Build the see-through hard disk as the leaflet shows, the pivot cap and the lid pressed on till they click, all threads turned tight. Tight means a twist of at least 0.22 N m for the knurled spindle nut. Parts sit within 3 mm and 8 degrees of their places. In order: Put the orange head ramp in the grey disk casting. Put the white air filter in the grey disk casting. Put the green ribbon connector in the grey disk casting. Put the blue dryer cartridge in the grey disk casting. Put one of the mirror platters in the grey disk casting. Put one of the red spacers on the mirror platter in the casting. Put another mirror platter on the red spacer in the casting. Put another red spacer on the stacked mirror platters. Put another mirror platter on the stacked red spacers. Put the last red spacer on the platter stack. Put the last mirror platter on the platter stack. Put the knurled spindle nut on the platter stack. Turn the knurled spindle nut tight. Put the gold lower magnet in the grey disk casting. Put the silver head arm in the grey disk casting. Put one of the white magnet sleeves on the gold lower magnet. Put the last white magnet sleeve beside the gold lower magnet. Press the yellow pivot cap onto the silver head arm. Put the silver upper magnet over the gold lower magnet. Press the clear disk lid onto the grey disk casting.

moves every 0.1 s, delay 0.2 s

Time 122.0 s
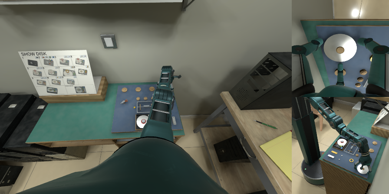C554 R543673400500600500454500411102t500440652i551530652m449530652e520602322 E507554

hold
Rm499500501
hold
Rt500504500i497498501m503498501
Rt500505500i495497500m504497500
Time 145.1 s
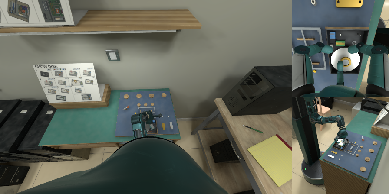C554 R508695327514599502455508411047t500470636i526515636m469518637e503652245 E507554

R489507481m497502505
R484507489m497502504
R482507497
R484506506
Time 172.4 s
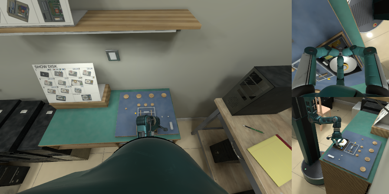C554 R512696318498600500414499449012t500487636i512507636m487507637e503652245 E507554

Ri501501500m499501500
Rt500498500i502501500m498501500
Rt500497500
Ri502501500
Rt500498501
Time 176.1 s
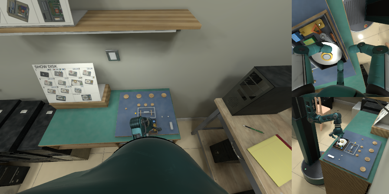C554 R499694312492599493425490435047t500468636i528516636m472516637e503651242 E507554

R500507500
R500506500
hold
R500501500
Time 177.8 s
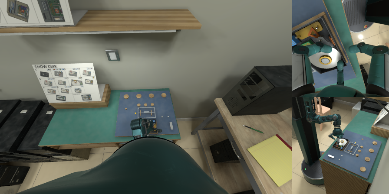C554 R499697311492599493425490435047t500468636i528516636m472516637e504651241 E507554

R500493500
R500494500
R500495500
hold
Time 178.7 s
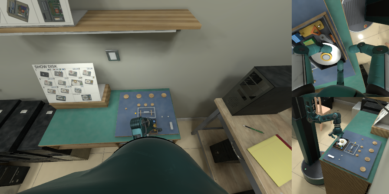C554 R499693311492599493425490435047t500468636i528516636m472516637e503651242 E507554

R533500524501508498500t500508500m507496500
R542500530501510497500t500501499i498499498m502499498
R545500533501511497500t500498500i498499500m502499500
R546500533501511497500t500502500i497498500m503498500
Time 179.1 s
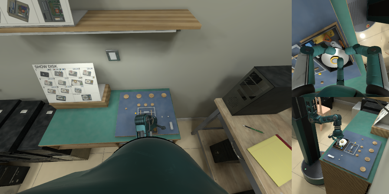C554 R510693319493600495419491442024t500479636i518510636m483510637e503651250 E507554

R546500533502511497500
R544500531502511497500t500505500m502499500
R541500529502510497500t500501499i498499499m503498498
R535500525502509497500t500501500i500500501m501500500
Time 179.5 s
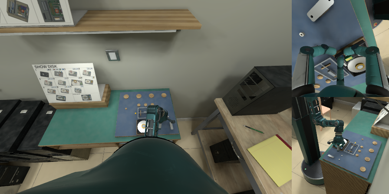C554 R529694333496600497411495456019t500481636i515509636m485509637e506649265 E507554

R529502521502507497500i498499499m502499499
R521503516501505498500t500502500i497499499m502499499
R514502510501504498500t500501500i501500500m499501500
R508501505m498501501
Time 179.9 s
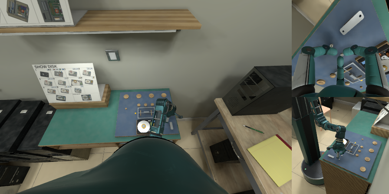C554 R543694343499600499406499466016t500482636i514508636m487508636e511646275 E507554

R503501502i502501501
hold
R500500500
hold
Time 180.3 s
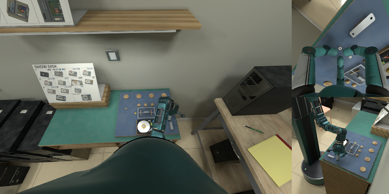C554 R547695345500600500405500469017t500483636i514508636m486508636e511645277 E507554

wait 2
R499502500
R499504500
R499509500
R500512500
R500512500
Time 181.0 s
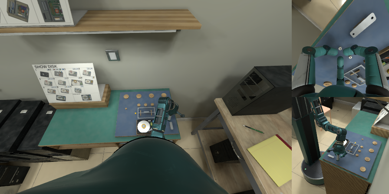C554 R546696345500600500405500469017t500483636i514508636m485508636e511645277 E507554

R500510500
R500507500
hold
R500501500
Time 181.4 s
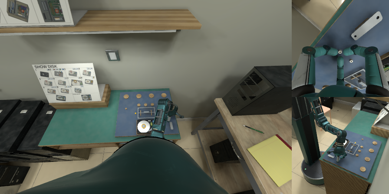C554 R546701345500600500405500469017t500483636i514508636m485508636e511645276 E507554

hold
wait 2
Rt500505500i496498500m504498500
hold
Ri496498500m504497500
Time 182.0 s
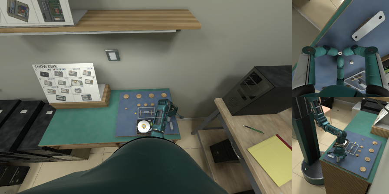C554 R546701345500600500405500469016t500484636i514508636m486508636e511645276 E507554

Rt500504500i496497500m504497500
Rt500504500i496498500m504497500
Ri496497500m504497500
Rt500500499i498499498m502499498
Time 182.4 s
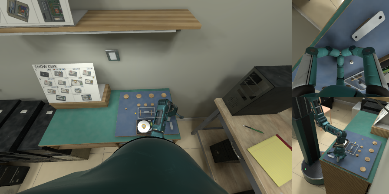C554 R546701345500600500405500469005t500490636i510506637m491505637e511645276 E507554

Rt500501498i497498497m503498497
R500500500
R500497500m502499498
R499492499500499500500
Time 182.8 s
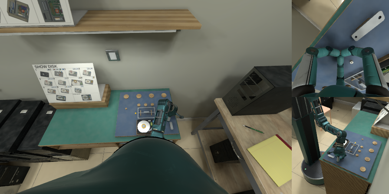C554 R546701345500600500405500469004t500489636i509505637m491505637e511645276 E507554

R496485496500497500500
R491482491500493500500
R485484485500488500500
R480490479500485500500
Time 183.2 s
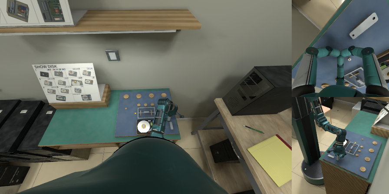C554 R544696344500600500407500464004t500489636i509505637m491505636e510646274 E507554

R477495477500483501500
R476499476499482501500
R477500476499481500500
R477500476500481500500
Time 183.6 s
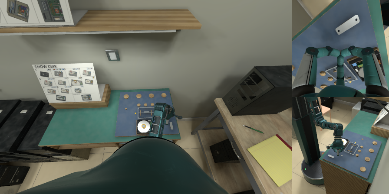C554 R535693334500600500418500443004t500489636i509505637m491505636e506650262 E507554

R477500477500482501500
R478501478500483501500
R480501479500484500500
R482500482500486500500
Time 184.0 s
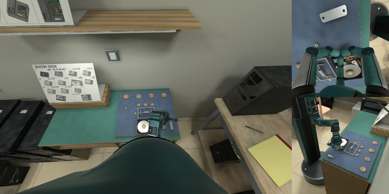C554 R526693324500600500436500423004t500489636i509505637m491505636e503652248 E507554

R485500485500489501500
R489500489500492501500
R493500492500494500500
R496500496500496500500
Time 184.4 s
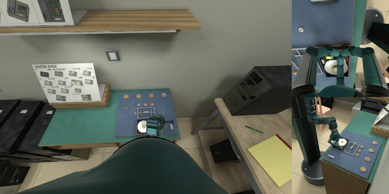C554 R519693318500600500450500413004t500489636i509505637m491505636e502651239 E507554

R498501498
hold
hold
R500500500
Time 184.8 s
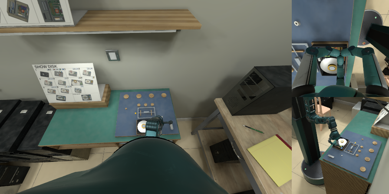C554 R518693316500600500453500412004t500489636i509505637m491505636e501651237 E507554

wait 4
R500500499i498498498m501498499
R500502499
R500505499
R500506500
R500506500
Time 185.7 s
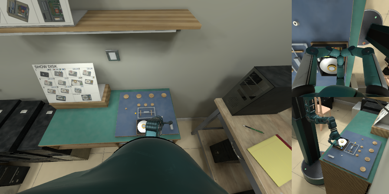C554 R518694316500600500453500412004t500489636i509505637m491505636e501651237 E507554

R500504500
hold
R500501500
hold
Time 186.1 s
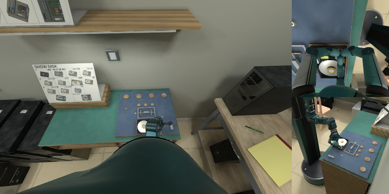C554 R518696316500600500453500412004t500489636i509505637m491505636e501651236 E507554

hold
hold
Rt500501499i499499499m500499500
Rt500499500i499500500
Ri501501500m499501500
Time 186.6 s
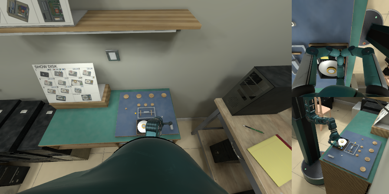C554 R518696316500600500453500412005t500489636i509505636m491505636e501651236 E507554

Rt500498500i502501500m498501500
Rt500497500i504502500m496502500
hold
hold
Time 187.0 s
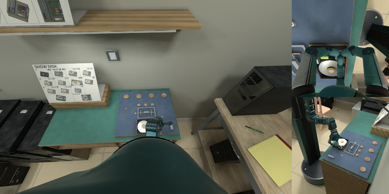C554 R518696316500600500453500412008t500487636i511506636m489506636e501651236 E507554

hold
R500499500
R500498500
R500498500
R500498500
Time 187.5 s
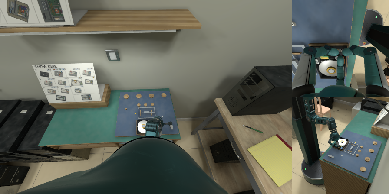C554 R518696316500600500453500412013t500486636i513507637m487507637e501651236 E507554

R500498500
hold
hold
hold
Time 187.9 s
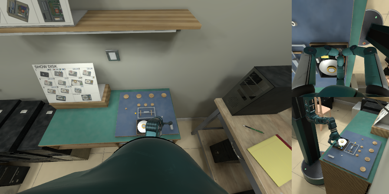C554 R518695316500600500453500412013t500486636i513507637m487507637e501651236 E507554

R502499504t500498500i502501500m498501500
R505498510500501500500
R512496522500502500500
R519495533500504500500
R522496540500505500500
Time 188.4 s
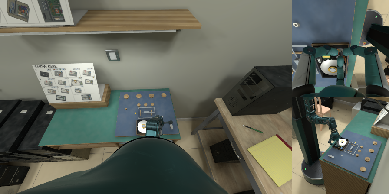C554 R519694319500600500453500412016t500484636i514508637m486508637e502651242 E507554

R523498541500505500500
R521500536500504500500
R517502530500504500500
R512503522
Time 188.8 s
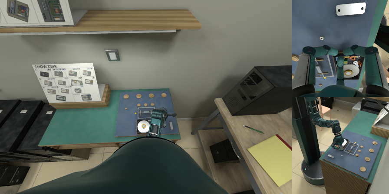C554 R529693335499600500447500415017t500484636i515508637m485508637e506650259 E507554

R508503515501502499500
R505502508
R502501504
R501501501500500500500
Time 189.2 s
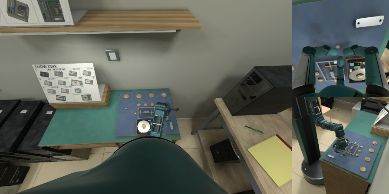C554 R533695344500600500444500417017t500484636i515508637m485508637e508649267 E507554

R500500500
hold
hold
hold
R500502500
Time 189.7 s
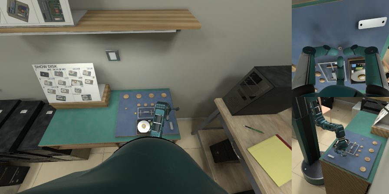C554 R534695345500600500443500418017t500484636i515508637m485508637e508649267 E507554

R500505500
R500509499
R499512499
R500512500
R500511500
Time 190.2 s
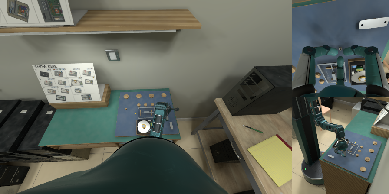C554 R534697345500600500444500417017t500484636i515508637m485508637e508649267 E507554

R500507500
hold
hold
R500500501
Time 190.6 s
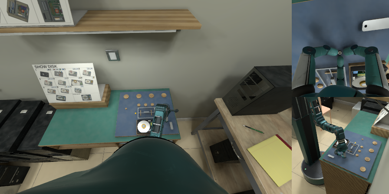C554 R534701344500600500443500418017t500484636i515508637m485508637e508649266 E507554

hold
R500500500
Rt500503500i497499500m503498500
Rt500505500i496497500m505497500
hold
Rt500504501i495497500m505497500
Rt500504501i495497500m505497500
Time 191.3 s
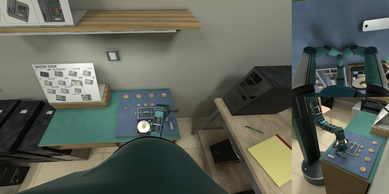C554 R534701345500600500443500418010t500487636i512507637m489507637e508649266 E507554

Rt500504500i495497500m505497500
Rt500501499i498499498m502499498
Rt500501497i497498496m503498496
hold
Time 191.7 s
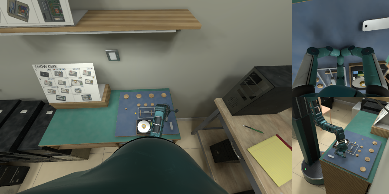C554 R534701345500600500443500418004t500490638i510506638m491505638e508649267 E507554

R500499500
R499495499t500501499
R495488495500499500500
R489483489500498500500
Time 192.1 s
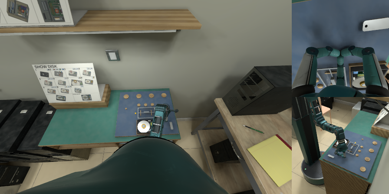C554 R534701344500600500443500418004t500489636i509505636m491505636e508649266 E507554

R481483481500496500500
R475487474500495500500
R474493474500494500500
R477497477500495500500
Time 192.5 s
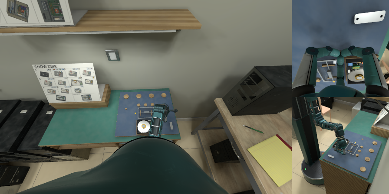C554 R528694339500600500447500415004t500489636i509505636m492505636e505651258 E507554

R482500482499496500500
R488500487499497501500
R493500493
R497500497
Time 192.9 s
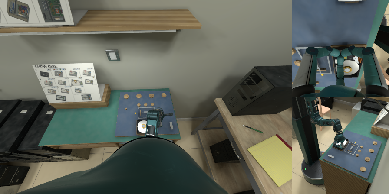C554 R519693330501600500453500412004t500489636i509505636m492505636e503651250 E507554

hold
hold
Rt500502499m502499499
hold
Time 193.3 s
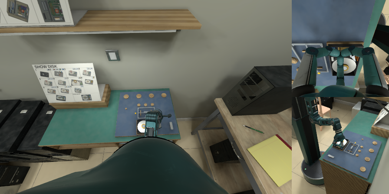C554 R518693328500600500454500411004t500489636i509505636m492505636e503651249 E507554

hold
R499501500
R499502500
R499504500
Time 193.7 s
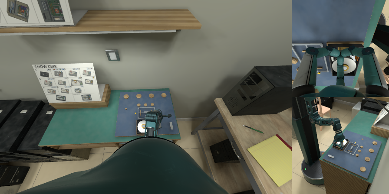C554 R518693328500600500454500411004t500489636i509505636m491505636e503651249 E507554

R500506500
R500506500
R500505500
R500503500
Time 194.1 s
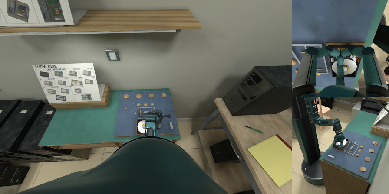C554 R517695328500600500454500411004t500489636i509505636m491505636e503651248 E507554

hold
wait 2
Rt500501499i499499499m501499499
Rt500501500i499500500m501500500
Rt500499500i501501500m499501500
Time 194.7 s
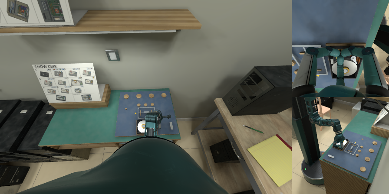C554 R517696328500600500454500411004t500489636i509505636m491505636e503651248 E507554

Rt500498500i502501500m498501500
Rt500497500i503502500m497502500
Rt500497500m496502500
hold
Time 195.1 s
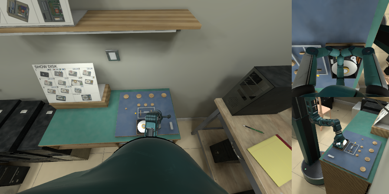C554 R517696328500600500454500411007t500488636i510506636m490506636e503651248 E507554

hold
hold
R500499500
R500498500
